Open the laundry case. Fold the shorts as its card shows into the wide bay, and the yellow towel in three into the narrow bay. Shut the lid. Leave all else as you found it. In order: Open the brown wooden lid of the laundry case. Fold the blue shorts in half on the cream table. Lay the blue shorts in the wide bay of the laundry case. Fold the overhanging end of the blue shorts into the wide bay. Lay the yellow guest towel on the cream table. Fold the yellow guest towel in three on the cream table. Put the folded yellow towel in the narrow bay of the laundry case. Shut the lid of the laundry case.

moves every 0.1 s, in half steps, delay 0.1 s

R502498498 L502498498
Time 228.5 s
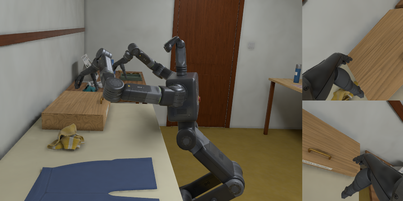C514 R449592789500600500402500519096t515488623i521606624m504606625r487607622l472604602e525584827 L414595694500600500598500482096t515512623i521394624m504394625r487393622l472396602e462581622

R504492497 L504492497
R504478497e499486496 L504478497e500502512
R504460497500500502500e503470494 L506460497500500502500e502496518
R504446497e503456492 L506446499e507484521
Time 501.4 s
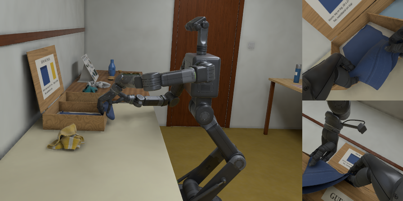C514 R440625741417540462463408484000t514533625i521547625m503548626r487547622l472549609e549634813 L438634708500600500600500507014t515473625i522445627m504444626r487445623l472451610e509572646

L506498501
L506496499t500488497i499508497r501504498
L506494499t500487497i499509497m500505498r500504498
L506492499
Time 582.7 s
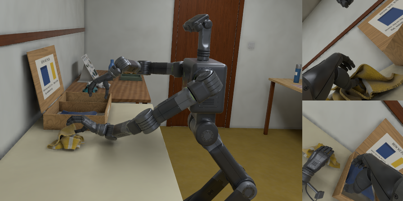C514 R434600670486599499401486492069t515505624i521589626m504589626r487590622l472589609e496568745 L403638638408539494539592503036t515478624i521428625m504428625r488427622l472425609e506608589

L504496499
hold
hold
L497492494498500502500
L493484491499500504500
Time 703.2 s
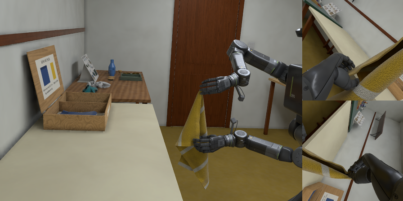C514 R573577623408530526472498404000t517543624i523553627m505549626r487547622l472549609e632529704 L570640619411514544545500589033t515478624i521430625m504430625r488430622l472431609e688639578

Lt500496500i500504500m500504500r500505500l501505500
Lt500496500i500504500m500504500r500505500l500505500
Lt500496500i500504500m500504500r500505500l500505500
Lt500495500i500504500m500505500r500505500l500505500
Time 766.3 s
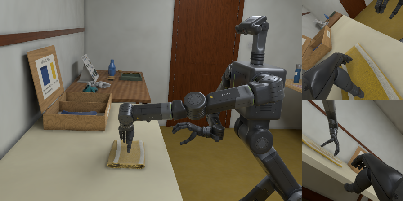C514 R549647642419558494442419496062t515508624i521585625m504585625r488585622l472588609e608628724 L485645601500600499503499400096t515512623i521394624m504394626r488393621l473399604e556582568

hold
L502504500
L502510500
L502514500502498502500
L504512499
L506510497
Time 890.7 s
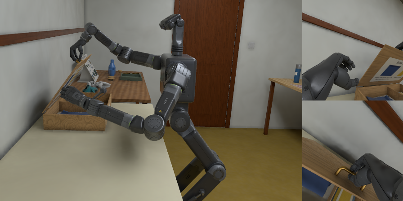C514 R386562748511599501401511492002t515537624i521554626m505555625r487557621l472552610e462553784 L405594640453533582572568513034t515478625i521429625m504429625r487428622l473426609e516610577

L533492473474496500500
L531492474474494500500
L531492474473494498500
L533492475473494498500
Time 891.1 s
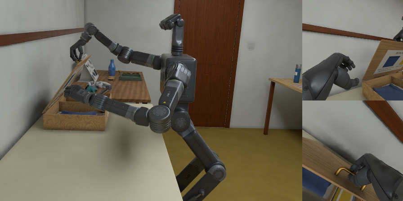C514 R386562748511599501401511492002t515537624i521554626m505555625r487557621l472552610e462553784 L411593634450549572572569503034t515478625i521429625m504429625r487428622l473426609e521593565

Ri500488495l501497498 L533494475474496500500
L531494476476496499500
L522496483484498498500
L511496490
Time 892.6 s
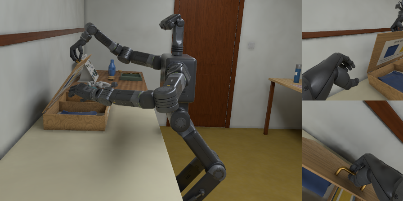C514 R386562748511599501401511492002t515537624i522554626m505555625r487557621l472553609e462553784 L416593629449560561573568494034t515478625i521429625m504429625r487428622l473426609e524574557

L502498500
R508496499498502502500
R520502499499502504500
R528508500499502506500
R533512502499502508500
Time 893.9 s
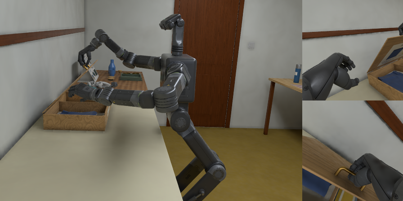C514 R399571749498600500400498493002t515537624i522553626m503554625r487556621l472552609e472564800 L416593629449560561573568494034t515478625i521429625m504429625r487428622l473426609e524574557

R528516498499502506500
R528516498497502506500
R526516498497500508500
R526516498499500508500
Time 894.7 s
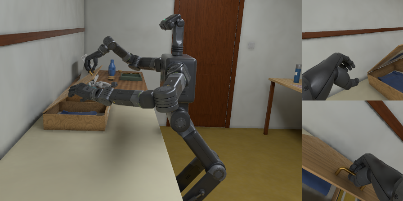C514 R407578750489599499401489493002t515537624i522553626m503554625r487556621l472552609e480569807 L416593630449560561573568494034t515478625i521429625m504429625r487428622l473426609e524574557

R512502498498500502500
R520512499499500504500
R524516501499502504500
R524516499499502504500
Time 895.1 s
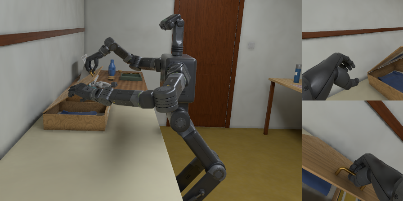C514 R409581750488599499401488493002t515537624i522553626m503554625r487556621l472552609e483570810 L416593630449560561573568494034t515478625i521429625m504429625r487428622l473426609e524574557

R522516499499500506500
R522518499499500506500
R522518499499502506500
R522518499497502506500
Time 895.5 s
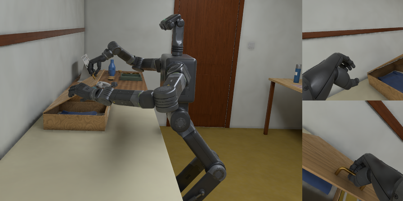C514 R413585750483599499402483492002t515537624i522553626m503554625r487556621l472552609e487572813 L416593629449560561573568494034t515478625i521429625m504429625r487428622l473426609e524574557

R520520499499502506500
R520520499499500506500
R520520499499500506500
R520520499497502506500
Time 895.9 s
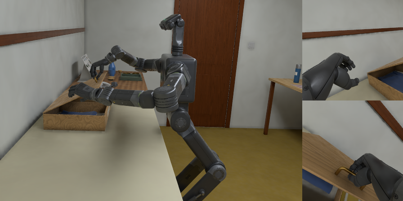C514 R416590750479598499403479492002t515537624i522553625m503554625r487556620l472552609e492574816 L416593629449560561573568494034t515478625i521429625m504429625r487428622l473426609e524574558

R518520500497502506500
R520522499499502506500t503523491m501497499r501498499
R518522500499500506500
R518522500499500506500
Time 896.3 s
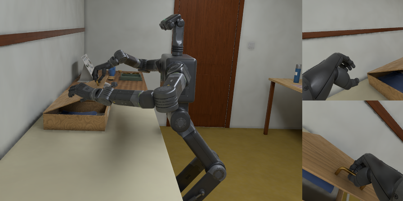C514 R419596750474597498404474493002t515537624i522553625m504554625r488556620l472552609e497575819 L416593629449560561573568494034t515478625i521429625m504429625r487428622l473426609e524574558

R516522500499502506500
R516522500499502506500
R512512498
R506502499
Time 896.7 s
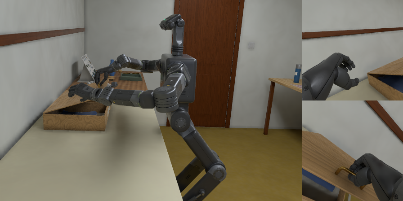C514 R422601751470595498405470493002t515537624i522553625m504554625r488556620l472552609e501576820 L416593629449560561573568494034t515478625i521429625m504429625r487428622l473426609e524574558

hold
hold
R508506501498500502500
R510516501497500504500
R512524500497502506500
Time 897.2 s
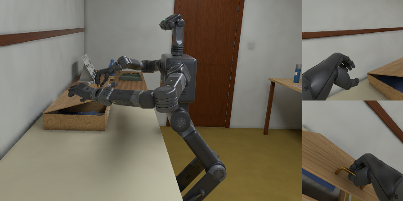C514 R422602751468595498405468493002t516537624i522553625m504554625r488556620l472552609e503576821 L416593629449560561573568494034t515478625i521429625m504429625r487428622l473426609e524574558

R512524502499502506500
R512524500499500506500
R510522501499500506500
R510522501499502506500
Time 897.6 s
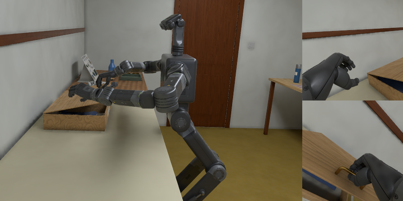C514 R424608751464593497407464493002t516537624i522553625m504554625r488556620l472552609e506577822 L416593629449560561573568494034t515478625i521429625m504429625r487428622l473426609e524574558

R510524501499502504500t504523490m500497498r500499500
R510524501497500504500
R510524501497500506500
R508524501499502506500
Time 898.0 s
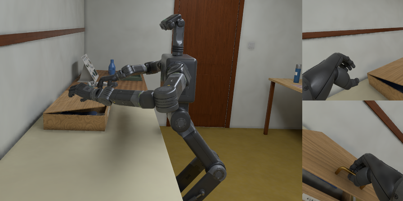C514 R426613751460592497409460493001t516537624i522553625m504554625r488556621l473552609e509579823 L416593629449560561573568494034t515478625i521429625m504429625r487428622l473426609e524574558

R508520499499502504500
R506512499
hold
R502498500498500500500
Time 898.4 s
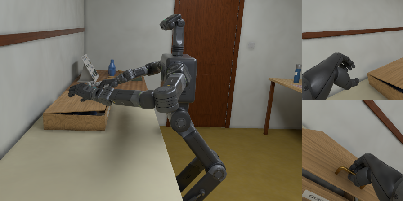C514 R427617751457590497410457493001t516537624i522553625m504554625r488557621l473553609e509580823 L416593629449560561573568494034t515478625i521429625m504429625r487428622l473426609e524574558

hold
hold
hold
R502500500
R502502500498502502500
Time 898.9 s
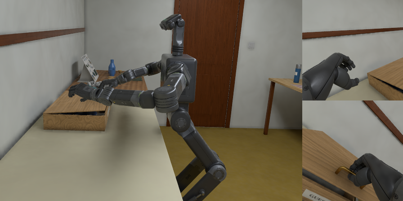C514 R427618751457590497410457493001t516537624i522553625m504554625r488557621l473553609e510580823 L416593629449560561573568494034t515478625i521429625m504429625r487428622l473426609e524574558

R502502500
R502502500
R502502500
R502502500498500502500
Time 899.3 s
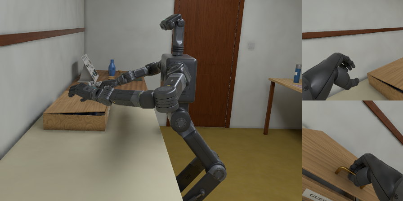C514 R427619751456590497410456494001t516537624i522553625m504554625r488557621l473553609e510580823 L416593629449560561573568494034t515478625i521429625m504429625r487428622l473426609e524574558

R502502500
R502502500
R502502500
R502502500496502501500
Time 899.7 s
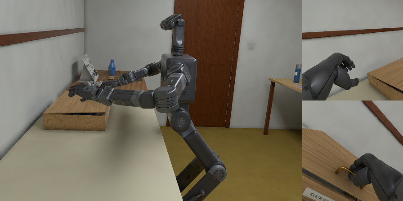C514 R427620751455589497411455493001t516537624i522553625m504554625r488557621l473553609e510581823 L416593629449560561573568494034t515478625i521429625m504429625r487428622l473426609e524574558

R502504500
R502502500498500502500r500498499l500497499
R502502500
R502502500e500494502
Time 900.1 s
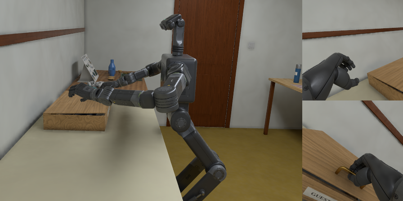C514 R427621751454589497412454493001t516537624i522553625m504554625r488556620l473553609e511581823 L416593629449560561573568494034t515478625i521429625m504429625r487428622l473426609e524574558

R502504500498502500500
R502502500
R502504500i498490496l499497499
R502502500498500502500
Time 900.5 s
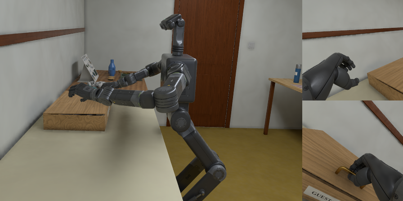C514 R428622751454589497412454494001t516537624i522553625m504554625r488556620l473553609e511581823 L416593629449560561573568494034t515478625i521429625m504429625r487428622l473426609e524574558

R502502500
R502502502m501498500l500496499
R502504500498502500500
hold
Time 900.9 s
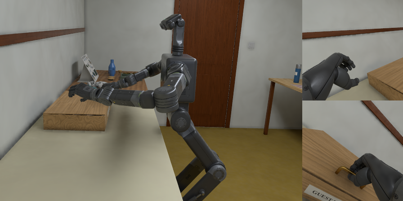C514 R428623751453588497412452493001t516537624i521553625m504553625r488556620l472553609e511582823 L416593629449560561573568494034t515478625i521429625m504429625r487428622l473426609e524574558

Rm500498499
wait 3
R500496502
Rl500495499
R498496502
hold
Ri499491496r500499500
hold
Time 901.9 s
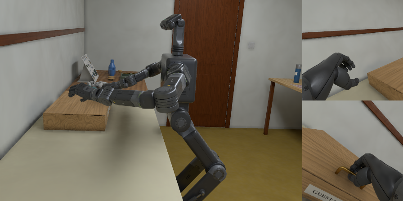C514 R428624751453588497412452493001t516537624i521552625m504553625r488556621l472552610e511582823 L416593629449560561573568494034t515478625i521429625m504429625r487428622l473426609e524574558

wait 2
R500498502496502501500i499492497
R500500502
hold
R500500502
R500502502
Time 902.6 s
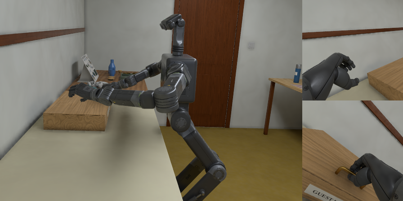C514 R428624751452588497412452493001t516537624i521552625m504553625r488556621l472552610e511582823 L416593629449560561573568494034t515478625i521429625m504429625r487428622l473426609e524574558

Rl499496498
R500502502
Rt503523490
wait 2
Rt501512496i500496498m500499499l500497499
Rt500499500i500499500m500499500r500499500l500499500
Ri500501500m500501500r500501500l500501500
Rt500498500i500501500m500502500r500502500l500502500
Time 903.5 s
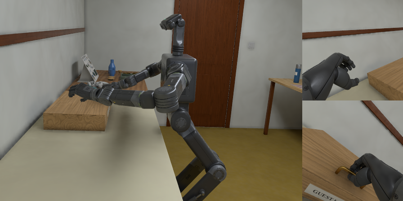C514 R428624751452588497412452494003t516535624i521553626m504553625r488556621l473553609e511582823 L416593629449560561573568494034t515478625i521429625m504429625r487428622l473426609e524574558

Rt500499500i500502500m500503500r500503500l499503500
R500500500t500498500i500503500m500503500r500503500l500503500
Rt500492500i500511500m500510500r500509500l499509500
Rt499490500i500513500m500512500r500511501l499518499
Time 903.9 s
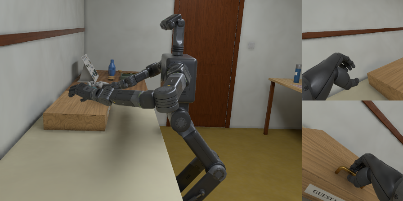C514 R428625751452588496412452495010t516532624i521558625m504558625r488561621l473558609e511582823 L416593629449560561573568494034t515478625i521429625m504429625r487428622l473426609e524574558

Rt499493500r500508501l499513500
Rl500507500
Rm500502500
R500498500
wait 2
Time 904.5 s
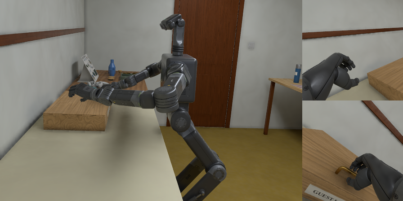C514 R428624751452588496412452495028t515525624i521568625m504568625r488569622l472571609e511582823 L416593629449560561573568494034t515478625i521429625m504429625r487428622l473426609e524574558

R500496500
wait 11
R500500502
hold
hold
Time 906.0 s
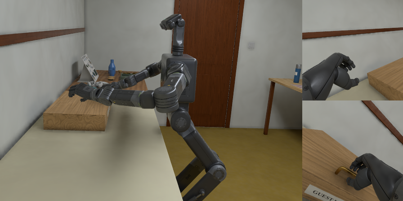C514 R428624752452588496412452495028t515525624i521568625m504568625r488569622l472571609e511582823 L416593629449560561573568494034t515478625i521429625m504429625r487428622l473426609e524574558

R500500500
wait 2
R502490500
R506480499
R506472499502498500500
R508472499
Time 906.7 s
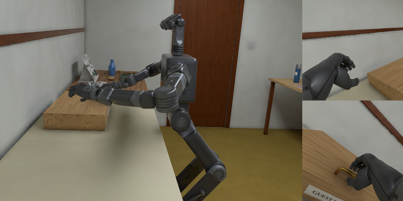C514 R428622751452588496412452495028t515525624i521568625m504568625r488569622l472571609e512580824 L416593629449560561573568494034t515478625i521429625m504429625r487428622l473426609e524574558

R506472499
R506474499500500502500
R506474499
R506476499502500500500
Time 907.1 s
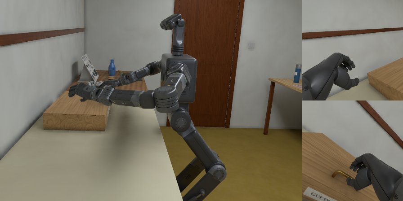C514 R430617751452588496413452493028t515525624i521568625m504568625r488569622l472571609e512578824 L416593629449560561573568494034t515478625i521429625m504429625r487428622l473426609e524574558

R504484501
hold
R500498500
hold
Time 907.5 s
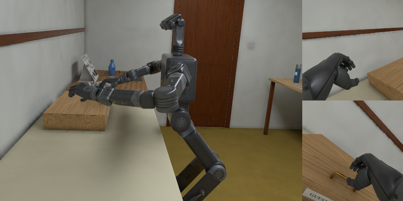C514 R430614751452588497412452493028t515525624i521568625m504568625r488569622l472571609e512577825 L416593629449560561573568494034t515478625i521429625m504429625r487428622l473426609e524574558

hold
R500490502t500494500i500506500m500506500r500506500l500506500 L506496503494500499500t500505499i500495500m500495500r500495500l500495500
R500482502t500488500i500512500m500512500r500512500l500512500 L514494500490498497500t500510499i500489500m500489500r500489500l500493500
R500478502t500484500i500516500m500516500r500516500l500516500 L516490498490496497500t500515500i500484500m500485500r500486500l500485500
R502480502t500482500i500518500m500517500r500518500l500515499 L518496496490494497500t500517500i500483500m500483500r500484500l500487499
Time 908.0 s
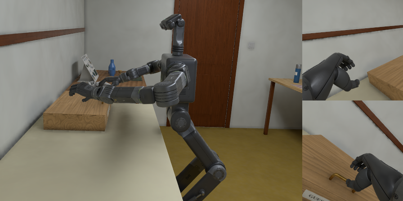C514 R430611751452588497412452493049t515515624i521579626m504579625r488580622l472583610e512576825 L418592629449564557574567491053t515487624i521419625m504419625r487418622l473417610e524565557

R502478500t500482500i500518500m500518500r500518500l500514496 L518496498485494496500t500518500i500484500m500483500r500483500l500487497
R502474500t500483500i500518500m500518500r500515499l500513494 L520494497483496494500t501518499i500483500m500482500r500485499l500490496
R500470500t500484499m500516500r500513500l500512495 L522494497483496494500t501514499i500487499m500486500r500487499l500490496
R500472502i500508499r500508500l500508496 L522496497483496494500i500492499r500491500l499492496
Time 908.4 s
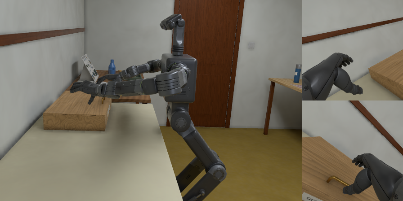C514 R431606751452588497412452493094t515493624i521602625m504602625r488600622l472600604e512574825 L423592628449571548576563487096t515509624i521397625m504397626r487399621l473402606e526555556

R500474502i500504499r500506500 L518496498485496496500t500503499l499493496
R502474502 L514496496488496498500r500498500l499495497
R502482500l500501500
R500492500r500501500
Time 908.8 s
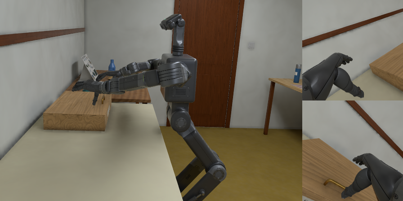C514 R431602752452588497412452493096t515488623i521606624m504606625r488606622l472604602e513573825 L426591627449576541578561484096t515512623i521395624m504394625r487393622l473399604e527547557

hold
hold
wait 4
L498500500
hold
